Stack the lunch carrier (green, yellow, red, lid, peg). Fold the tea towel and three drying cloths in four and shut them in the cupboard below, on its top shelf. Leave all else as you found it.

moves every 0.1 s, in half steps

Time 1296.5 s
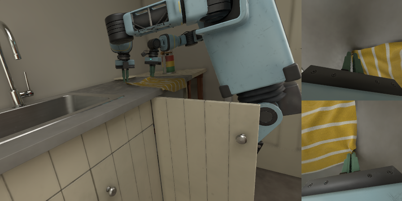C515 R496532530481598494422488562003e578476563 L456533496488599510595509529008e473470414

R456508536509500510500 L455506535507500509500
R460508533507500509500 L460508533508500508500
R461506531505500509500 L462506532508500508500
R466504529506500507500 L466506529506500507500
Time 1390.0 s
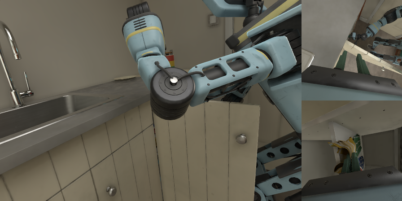C515 R504622470410529533473404510004e619581485 L504516415518588543593499463030e508521338

R501514498496500490500
R501512498496500490500
R503512497496500490500
R503514497495500491500
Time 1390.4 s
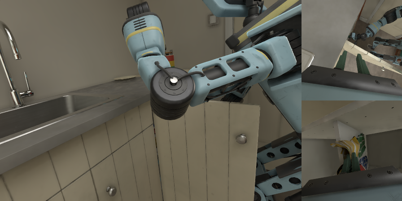C515 R505626470413538532465407513004e618581485 L504516415518588543593499463030e508521338

R503516499497500492500
R501514498498500490500
R500514500496500490500
R502512501498500490500
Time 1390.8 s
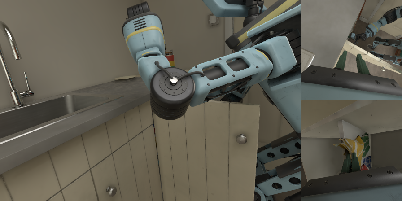C515 R505628469415543531459410515004e617580485 L504516415518588543593499463030e508521338

R502508501499500493500
R501504498
hold
hold
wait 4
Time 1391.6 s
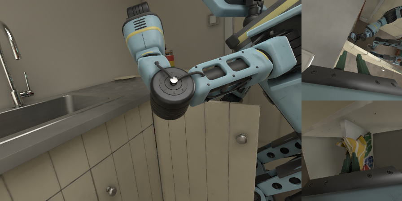C515 R505630469417547530456412516004e617580484 L504516415518588543593499463030e508521338

R500502500498500499510
R499504502498500499506
R499508502500500500511
R497510501
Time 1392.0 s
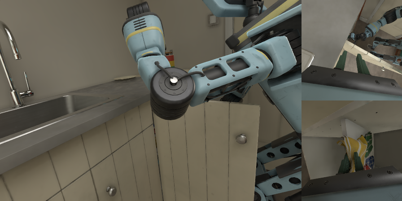C515 R505631469417547530456412517020e617580484 L504516415518588543593499463030e508521338

R498510499500500500515
R498510499
R498510499500500500509
R500510500
